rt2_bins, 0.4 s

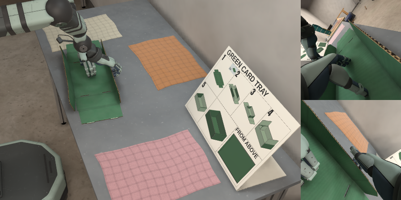R 530 -68 50, -6 0 -100, 100 -2 -6, 0, tips 54 80 67, 19 67 88, 4 70 94, -12 64 89. L 456 44 12, 2 -3 -100, -17 99 -4, 81, tips 13 11 103, 18 -89 104, 3 -88 105, -11 -90 102. Base. Camera 317 -1219 982, 25 69 -68, 95 -32 2

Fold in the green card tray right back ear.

0 168 112 125 128 127 125 255 128 128 128 128 128 128 128 128 128 129 130 128 128 128 128 128 128 128 28 127 127 128 128 128 128 128 127 129 128 128 128 128 128 128
